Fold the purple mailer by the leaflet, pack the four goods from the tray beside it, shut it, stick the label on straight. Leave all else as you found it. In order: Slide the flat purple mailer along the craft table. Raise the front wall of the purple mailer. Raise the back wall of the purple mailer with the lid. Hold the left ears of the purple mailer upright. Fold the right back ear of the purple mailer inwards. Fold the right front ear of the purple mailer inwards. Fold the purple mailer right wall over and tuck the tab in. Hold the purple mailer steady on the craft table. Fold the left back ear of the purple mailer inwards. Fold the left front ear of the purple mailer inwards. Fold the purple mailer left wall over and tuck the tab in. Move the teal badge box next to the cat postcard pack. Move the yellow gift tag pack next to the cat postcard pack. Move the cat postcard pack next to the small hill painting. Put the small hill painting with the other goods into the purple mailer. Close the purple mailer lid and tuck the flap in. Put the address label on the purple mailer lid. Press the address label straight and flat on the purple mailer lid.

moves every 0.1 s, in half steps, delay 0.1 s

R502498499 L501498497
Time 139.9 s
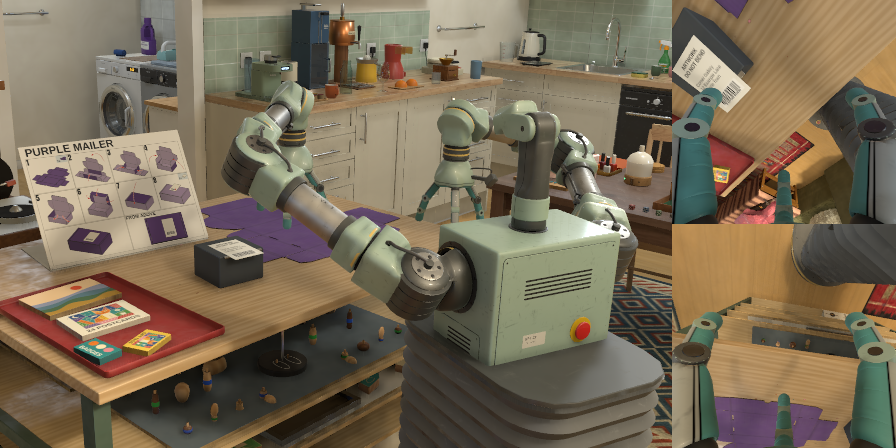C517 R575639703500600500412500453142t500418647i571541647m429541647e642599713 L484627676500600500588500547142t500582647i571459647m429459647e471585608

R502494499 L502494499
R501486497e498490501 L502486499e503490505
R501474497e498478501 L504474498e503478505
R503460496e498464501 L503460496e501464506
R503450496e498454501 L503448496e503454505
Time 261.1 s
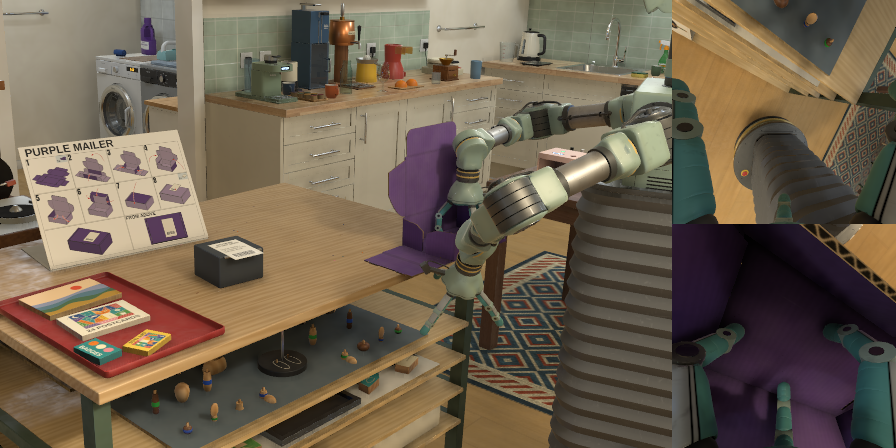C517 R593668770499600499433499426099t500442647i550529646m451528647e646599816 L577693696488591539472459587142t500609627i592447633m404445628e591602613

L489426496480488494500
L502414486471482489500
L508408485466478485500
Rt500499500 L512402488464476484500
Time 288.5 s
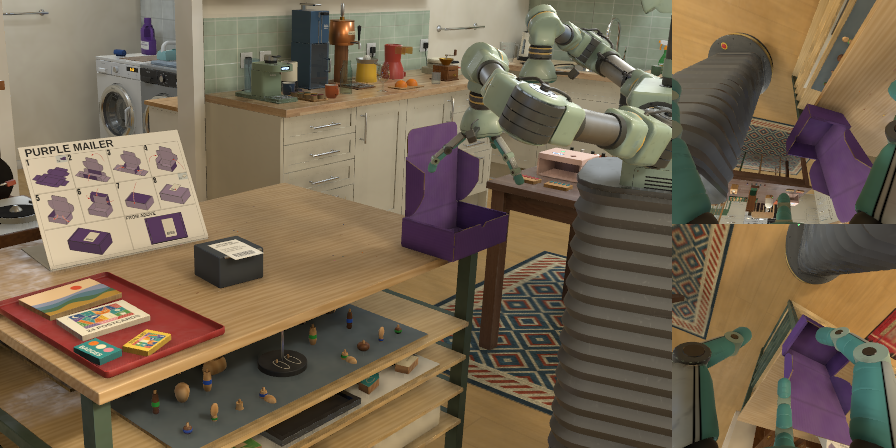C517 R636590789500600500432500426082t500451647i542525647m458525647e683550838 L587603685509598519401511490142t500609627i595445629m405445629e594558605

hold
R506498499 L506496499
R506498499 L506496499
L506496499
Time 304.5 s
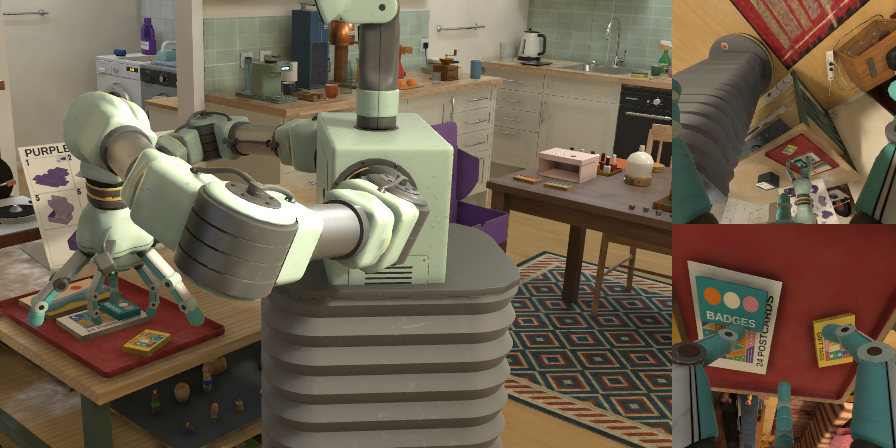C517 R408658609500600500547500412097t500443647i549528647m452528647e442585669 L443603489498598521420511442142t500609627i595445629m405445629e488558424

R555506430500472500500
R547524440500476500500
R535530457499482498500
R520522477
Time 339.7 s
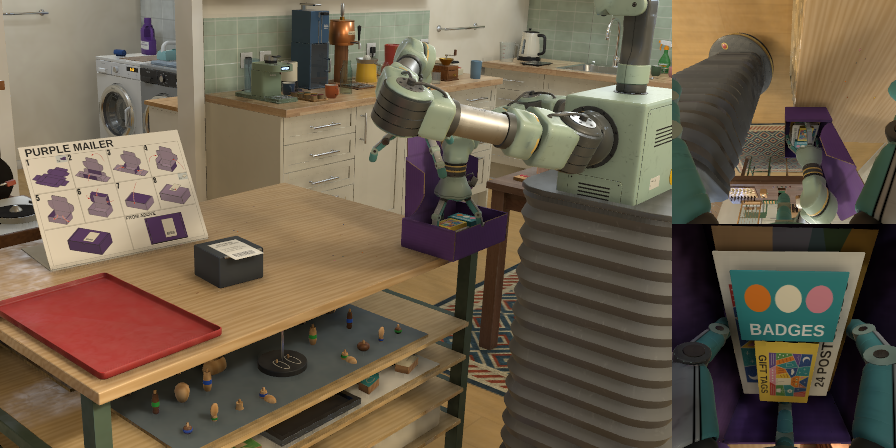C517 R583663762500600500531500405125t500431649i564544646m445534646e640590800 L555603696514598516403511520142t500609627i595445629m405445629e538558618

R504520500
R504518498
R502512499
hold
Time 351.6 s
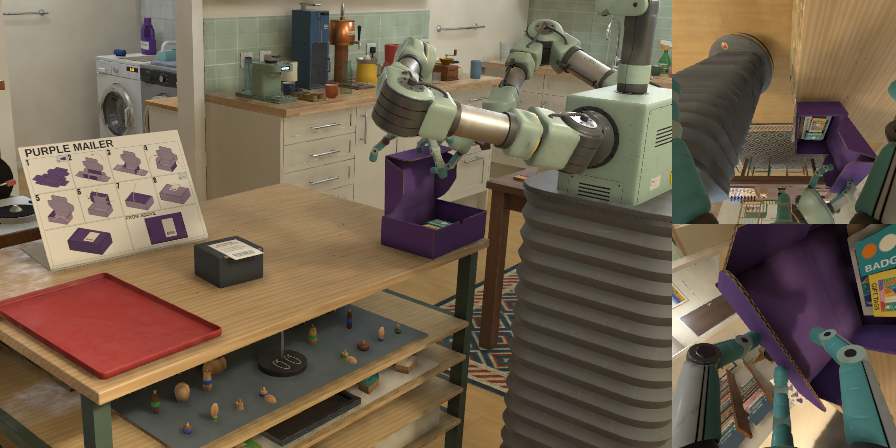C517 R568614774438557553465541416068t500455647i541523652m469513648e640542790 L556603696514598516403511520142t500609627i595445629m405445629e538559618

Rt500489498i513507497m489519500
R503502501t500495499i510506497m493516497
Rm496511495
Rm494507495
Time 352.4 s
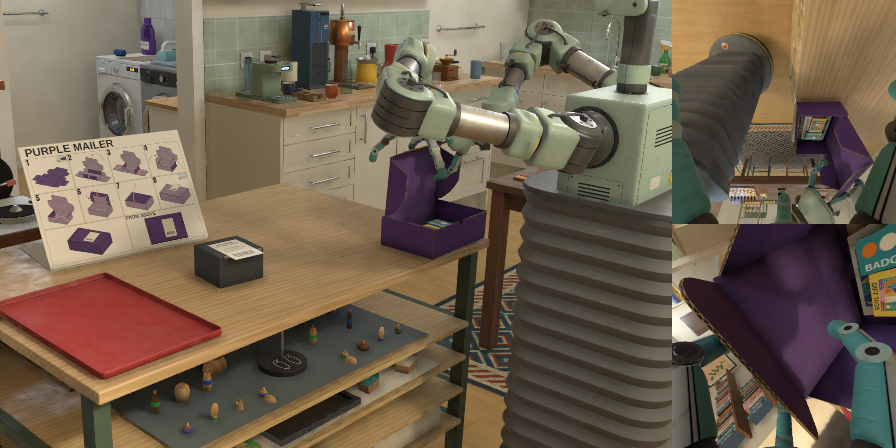C517 R568615774438557553465541416105t500444646i554531649m446530642e639542790 L555603696514598516403511520142t500609627i595445629m405445629e538559618

R504496500498500501500t500503501i503502498m514496506 L504498503t500495504i496502503m504502503
R509478496492498497500t500510501i496498498m523494506 L496500515501496497500t500488510i488507508m511507508
R516458492484498494500t500509501i495497498 L487504528502492495500t500488510i489507508m511507508
R527442487478496490500t500506500i493496499m513494501 L480506538501488493500t500488510i490506508m510506508
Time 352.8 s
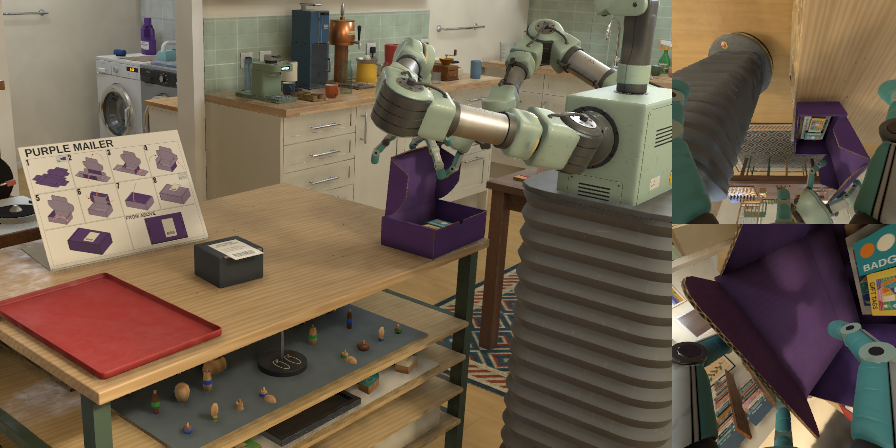C517 R568613774438559552466540415093t500449647i553530647m455525646e640542791 L555603697514598516402511519142t500601634i587450635m411449634e538559619

R538440487476494491500i491495500m510495501 L477506541501488493500t500489508i489506508m509505507
R546446485475494490500t500501500i490494500m504497500e565476531 L478506543501488493500t500488507i490506507m511506508
R551452487477494489500t500506500i490494500m504498500 L478506543504488494500t500489506i489506507m512507508
R555458490477494489500t500504500i490494500 L478506543504486494500t500491503i491505504m511506505
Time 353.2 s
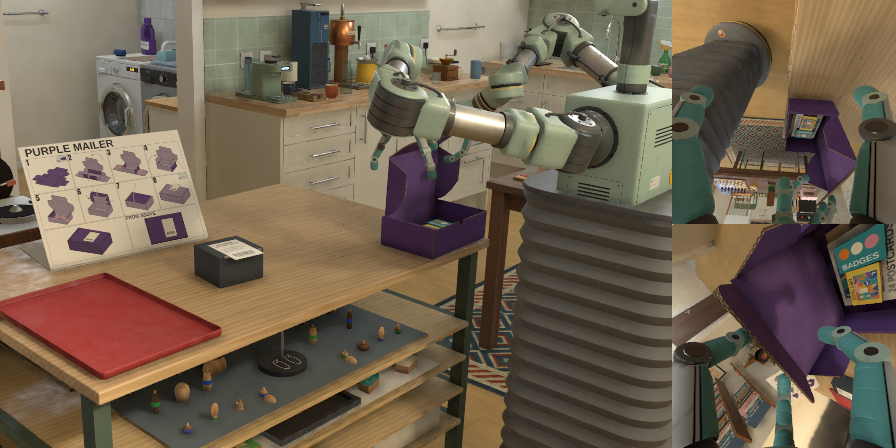C517 R574605772441569542471529409075t500453647i542524647m465520647e650538796 L551604704518597518402516512142t500586644i576457643m423456643e536560624

R559464494477496489500t500505500i496498500 L477506541503486492500t500494502i492505503m510506503
R560472510475496490500t500505500i495497500 L477506541501486493500t500495501i490506501m510506501
R558480526475496490500t500507499i492495498m508495498 L478506543501488493500t500496500i489506500m510506500
R554490541476494491500t500519495i476486491m523486491 L478506543501488493500t500494500i490505500m509505500
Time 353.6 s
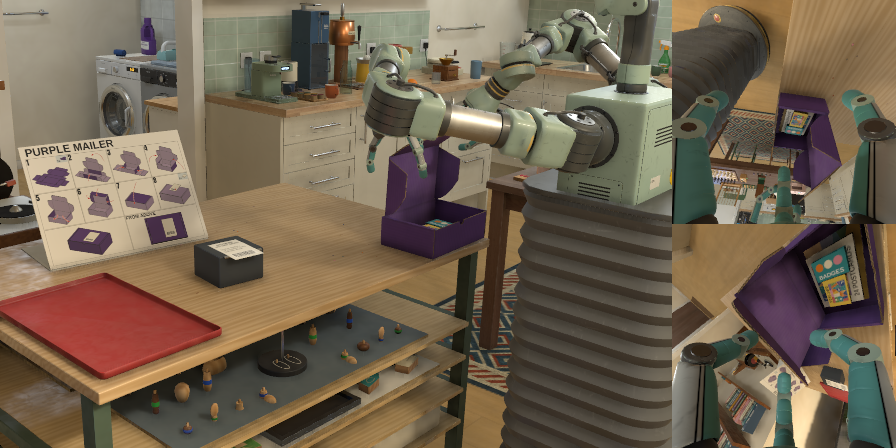C517 R583599771445578530475519405064t500460647i535520647m467519647e662536801 L546606711521596521402520505133t500577647i563464647m437464647e535561629

R550496550476494491500t500501500i499500500m499501500 L478506543501488493500t500491499i491505499m509505499
R543504555477494489500i506504502e581536537 L478508543501488493500t500491500i490506500m509505500
R538506557477496489500 L477506541503488492500t500491500i490506500m510505500
R534510559477496489500t500496501 L477508541503488492500t500492500i489506500m511506500
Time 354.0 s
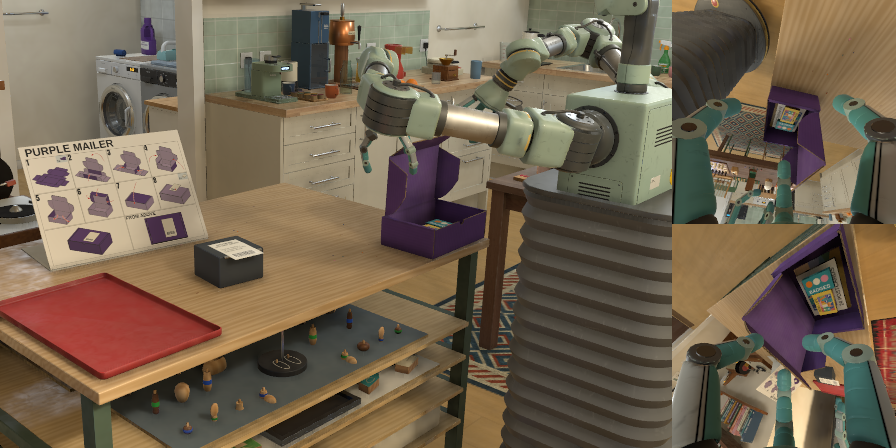C517 R591600779449584517479507403054t500464646i530517646m471517646e677541809 L542607719524595522403525498108t500567647i551470647m448470647e534562635

R531512561475496490500 L479508541503488492500t500491500i490506500m510506500
R528514560476494491500 L480508542501488493500t500491500i490506500m510506500
R525516563476494491500 L480508542501488493500t500491500i490506500m510506500
R523516562478496490500i501500500 L483508543500488491500t500491500i496503500m504503500
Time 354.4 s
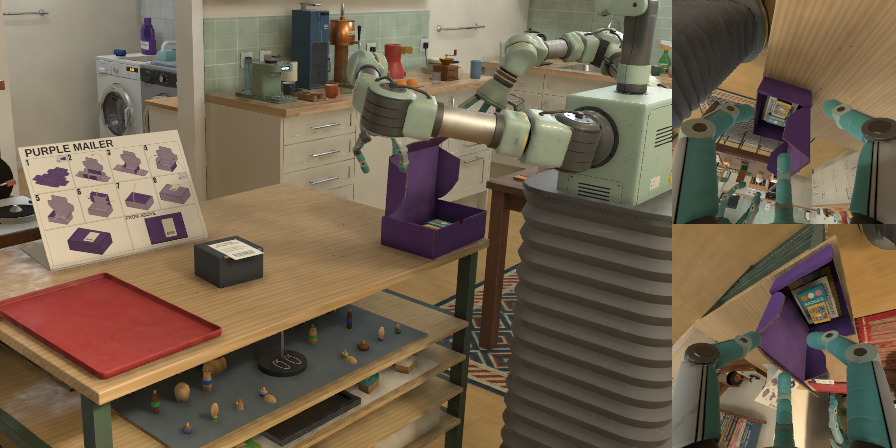C517 R596602790454589502482493402060t500462647i533519646m468519646e690549814 L538609727527593525405530491078t500554647i537478647m462478647e533564643

R521518563477496489500 L483510543500488491500t500491500i496502500m505503500
R515520561477496489500 L485510544500488491500t500489500
R509524562476494491500 L485512544501488493500t500498499i496502499m505502499
R497526559476496491500 L487512544501488493500t500487498i482510495m518510495
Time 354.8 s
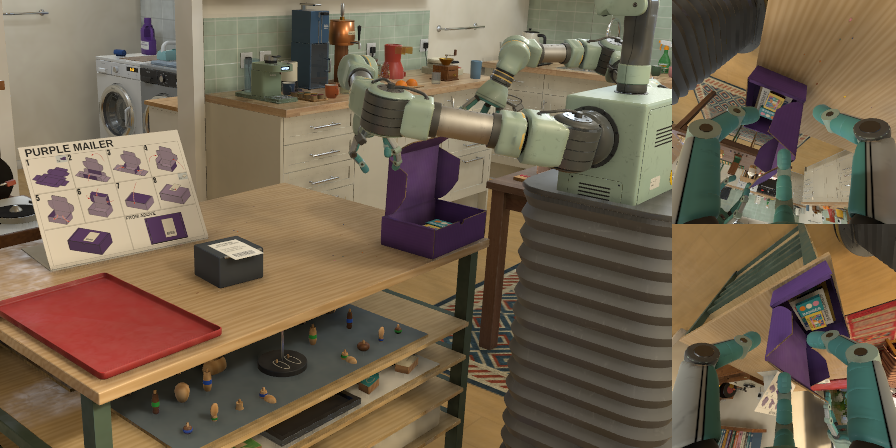C517 R599606799459591490483482403061t500462647i533519646m467519646e693553815 L535611734530592527407535485065t500544647i534480647m466481647e533566648

R486530555478496490500 L490514544501488493500t500497500i499501500m501501500
R473532546478496490500 L494516545500488491500t500486497i488507496m512507496
R462534537478494490500 L498516543500488491500t500501501i508495502m491495502
R454534528477494489500 L501516544500488491500
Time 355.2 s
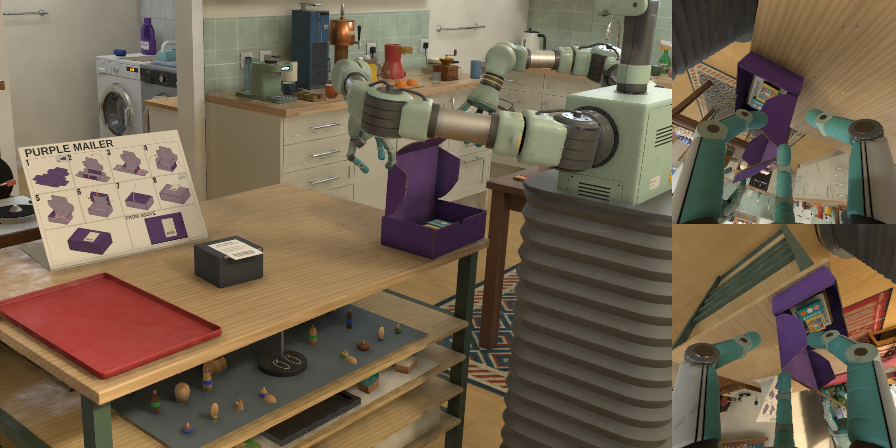C517 R596611808465591477485470406061t500461647i533519646m467519646e689558816 L533614742532590529410539479043t500534645i524486644m477487644e533568655

R448532520477494489500 L502518543500488491500
R444530508478496490500 L505518544502488490500
R446528499479496492500 L505518540500488491500
R462518494484498494500 L506512526i501500500
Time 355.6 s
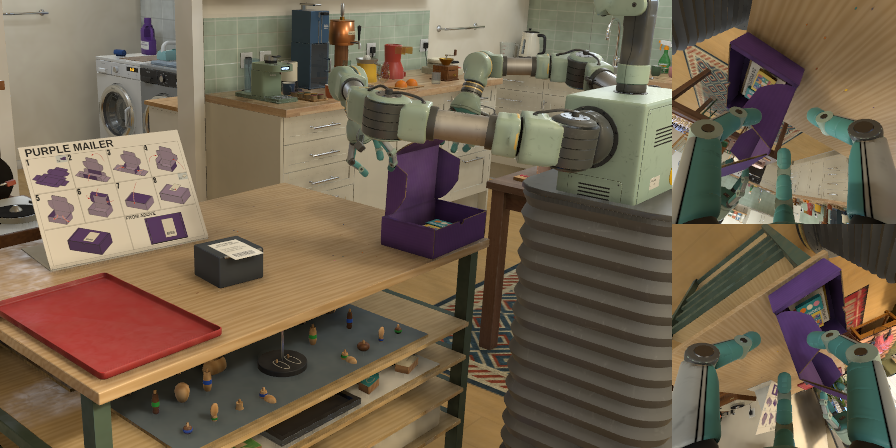C517 R586617811472588462485457411061t500461647i533519646m467519646e671564814 L534618750536588532415545473060t500538647i532481646m467481647e534572664

L504504514501496497500
hold
hold
hold
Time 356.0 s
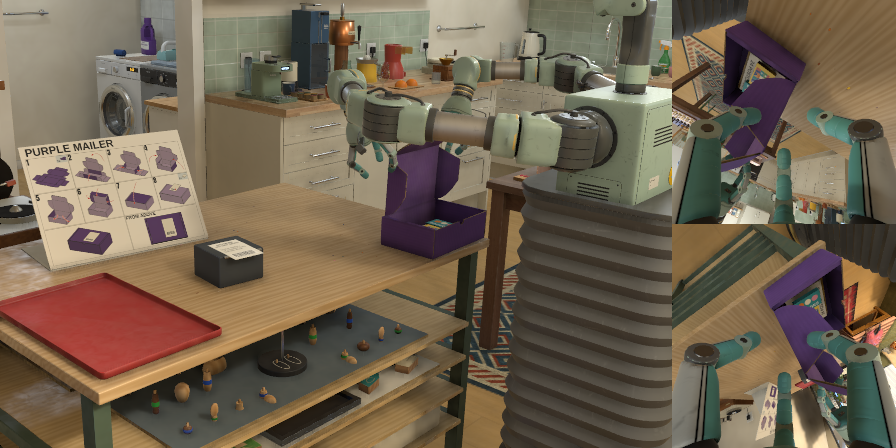C517 R584619811474587458485454413061t500461647i533519646m467519646e667565813 L534618752536587533416546471060t500538647i533481646m467481647e534572665

hold
hold
hold
R500498496 L499500498
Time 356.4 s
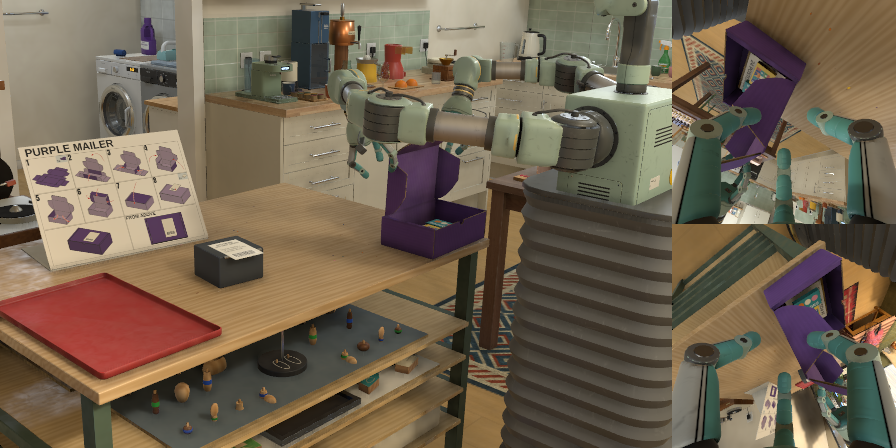C517 R584619811474587458485454413061t500461647i533519646m467519646e667565813 L534618752536587533416546471060t500538647i533481646m467481647e534572665

R500498496
hold
hold
hold
R497514493501496502500 L506514504500502500500
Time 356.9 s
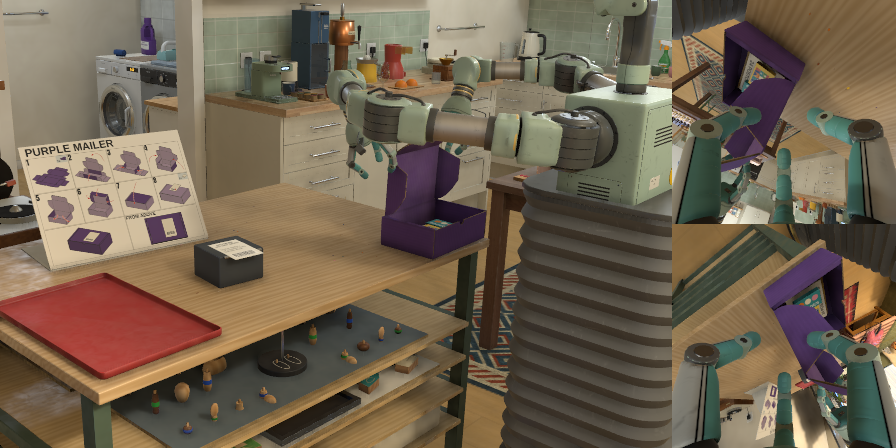C517 R583619811474587458485454413061t500461647i533519646m467519646e667565813 L533619752536587533416546471060t500538647i533481646m467481647e534572665

R491530486503494501500 L513530509501504502500
R487540477504490503500 L521540517502508504500
R486538471504488505500 L529536520504512505500
R488524459507484510500 L538524520509516509500
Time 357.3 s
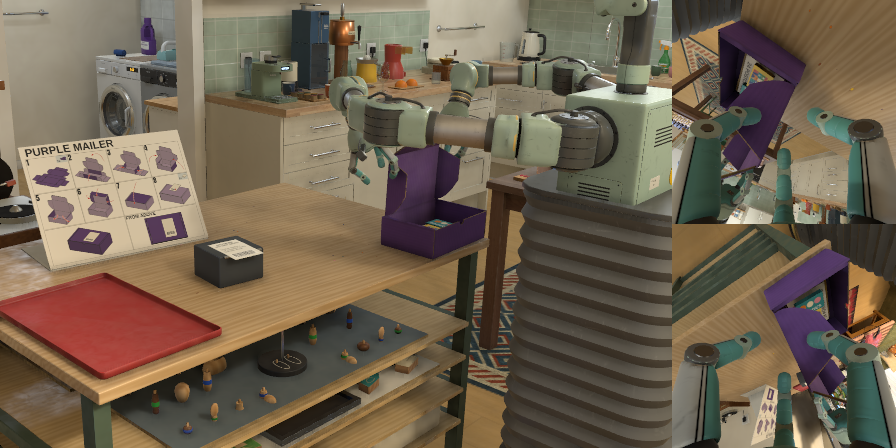C517 R581625808474587459490455411061t500461647i533519646m467519646e665568813 L536624755536588532414545475060t500538647i533481646m467481647e535576668

R491512453509480515500 L545512516512520512500
R507506453510482526500e535510513 L549508501525518515500
R525510455510486535500 L547510482534514515500
R539516460507488543500 L545516468542512514500
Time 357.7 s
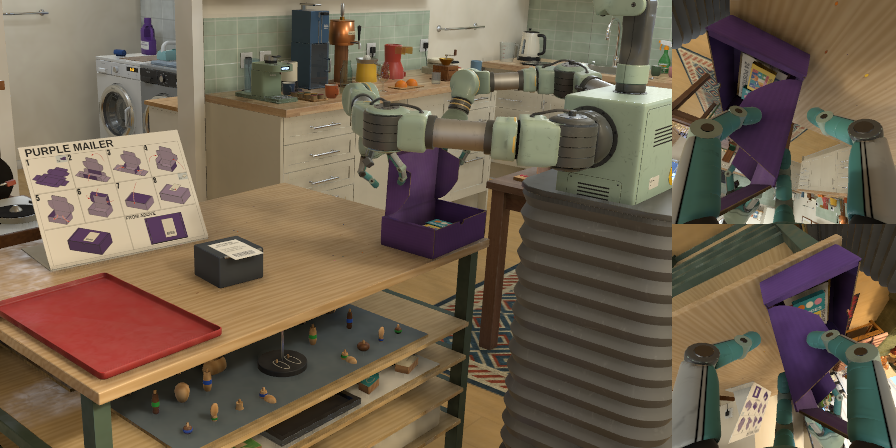C517 R580627802470587460503459409061t500461647i533519646m467519646e667569814 L542627757534587536410541487060t500538647i533482646m467481647e534578667

R541518461506486546500 L543518464544514513500i500499501
R540522463506484546500m500500501 L542522467544516513500
R538528467505480544500m500501501 L538526469543520511500
R534532469504478542500i500501501 L536532472541522512500i499499500
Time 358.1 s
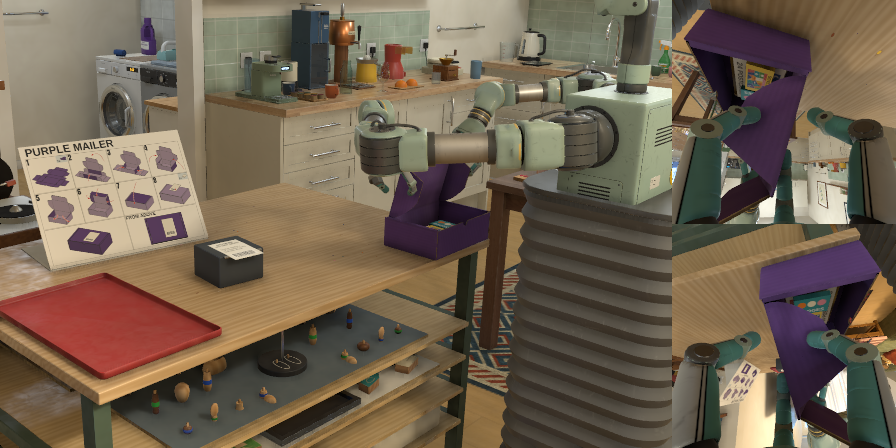C517 R586630796452578460520465408061t500461647i534519646m466519647e683576818 L549630752531578554406534504062t500538647i534481647m466481647e532586651

R531534472503476540500 L532534474540524510500m502499500
R528536474505474540500i499501500 L531538477538528511500
R523538478505472535500m502501500 L526538479534528511500m503499500
R517526483503480525500 L519528484524520509500
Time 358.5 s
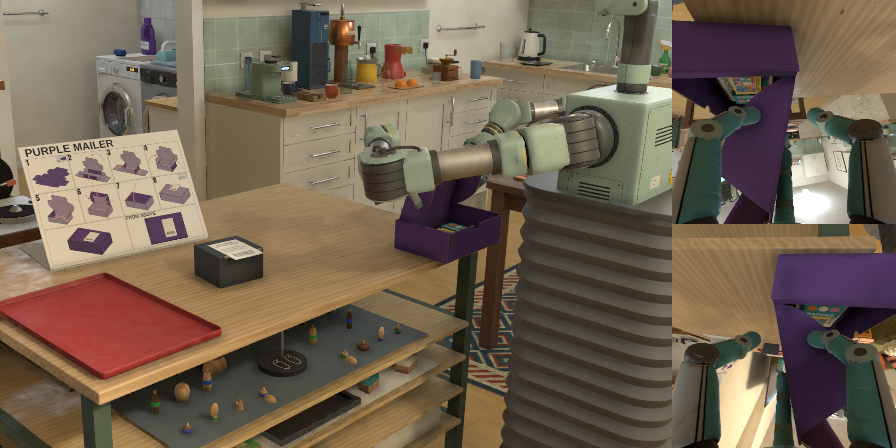C517 R591636792441566454540475412062t500461647i534519647m465519647e695586818 L554636748535567566406525524062t500538647i533480647m465481647e534596640

R508514489m503501499
Lm504499500
Rm503500499 L504500498502502499500i500501499
Lm504498500
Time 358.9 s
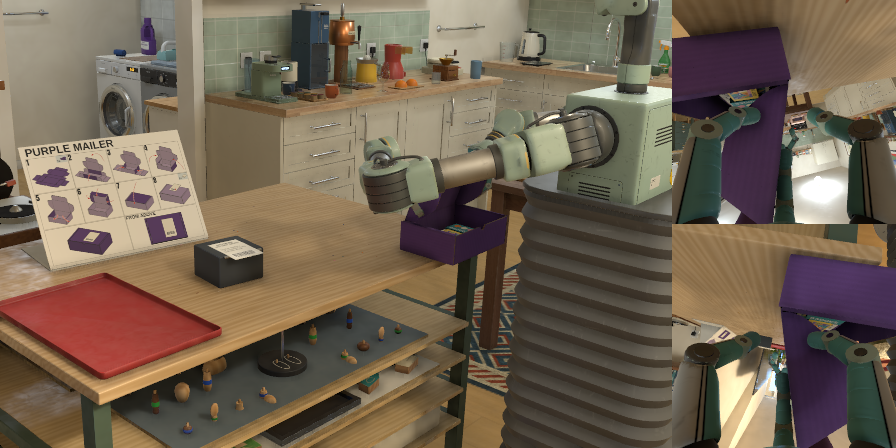C517 R592639790439562451548479415062t500461647i533520647m466519647e698591818 L556638747537562569407520532062t500538647i533480647m465481647e535601636

Li499501499
Rm503501500 L501498497m505498500
Ri500499500 Li499500500m505498499
hold
hold
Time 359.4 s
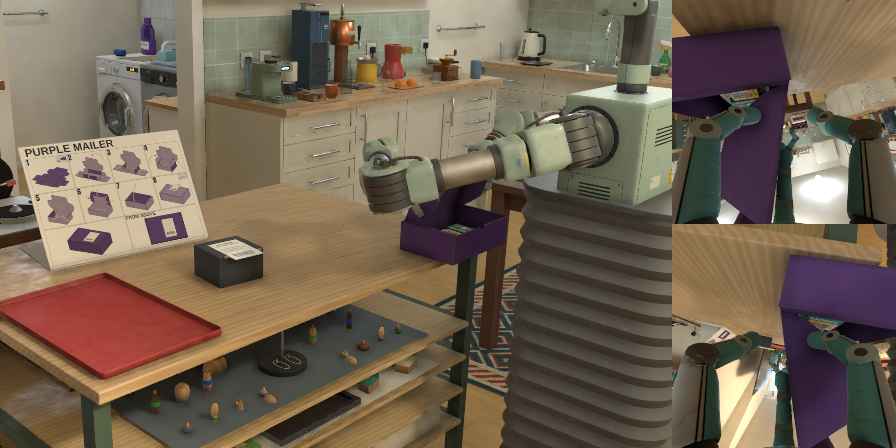C517 R592639790439562451548479415061t500461647i533519647m467519647e698591818 L556639747538562569408521533061t500538647i533481646m466481647e535601636

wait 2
R502496495
Li499500501
Ri500501500
R501498497
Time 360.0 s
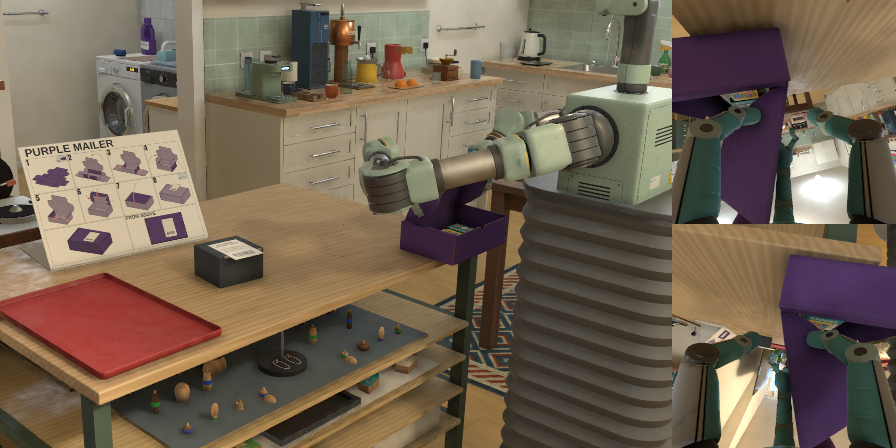C517 R592639790439562451548479415061t500461647i534518647m468519647e698591818 L556639747538562568408521533061t500538647i533481647m467480646e535601636

hold
Rm501500500 Lm504500500
R499500507 L493500499
R497502526i499501500 L474502501500502500500m503500500
R494510540 L459510502
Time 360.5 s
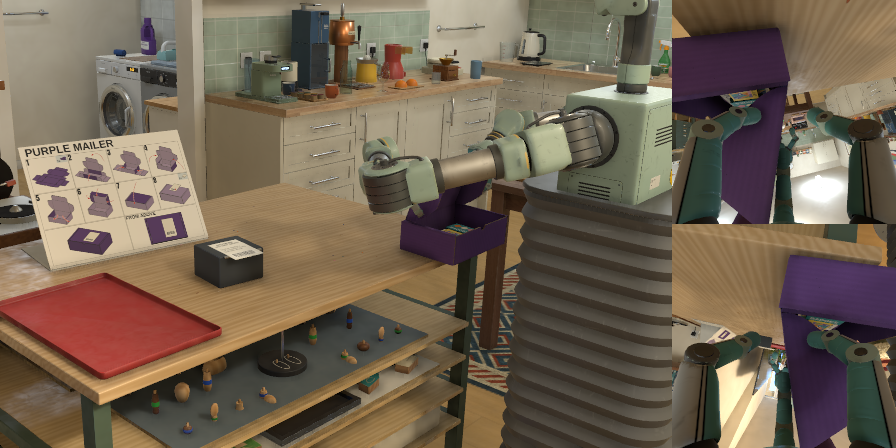C517 R592639790439562451548479415061t500461647i533519646m468519647e698591818 L555639747538562568408521533060t500538647i533481647m467480647e535601636

R493524541m500501500 L454522502i500500499
R495538531i500499500m499500500 L463536502501502502500
R496548515 L478548501i501500500m501500500
R494550501 L495552504m498500500e504520518
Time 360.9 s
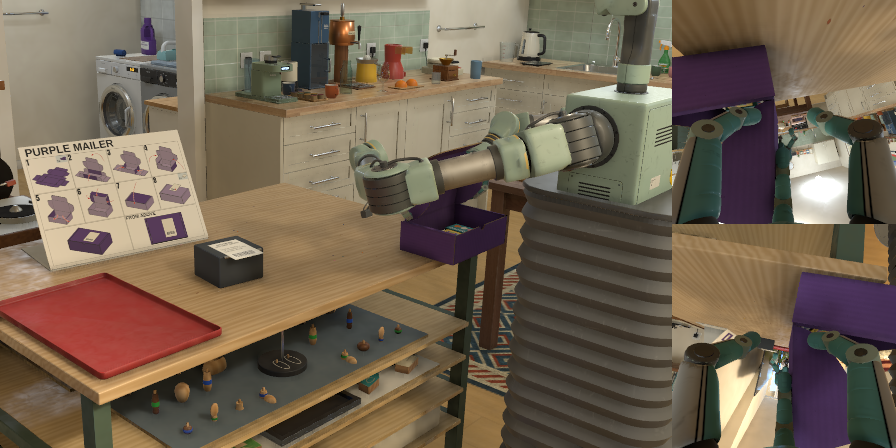C517 R591642797439562450548479415061t500461647i533520646m468519647e696593817 L548642748539562568408521534059t500538647i532481646m469480647e535603638

R488546488 L510548513500500500500e505522524
R487534482 L516536515
R491520486 Lm498500500
R488508497500502500500 L502508514
